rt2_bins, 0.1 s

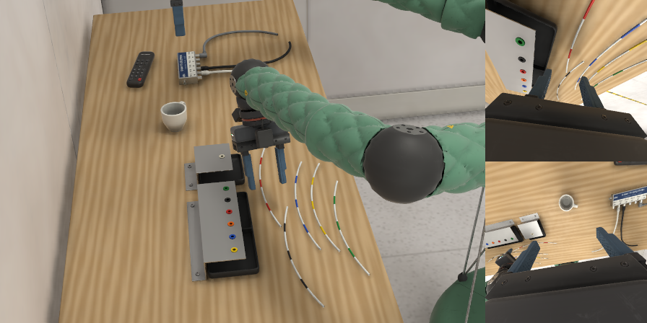R 859 -220 298, 0 0 -100, 0 -100 0, 110. L 710 107 76, -7 42 -90, -99 -17 0, 55. Camera 838 1412 1101, -5 -80 -60, -99 10 -5

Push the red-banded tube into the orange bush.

0 128 128 128 128 128 128 0 128 128 123 128 128 128 216
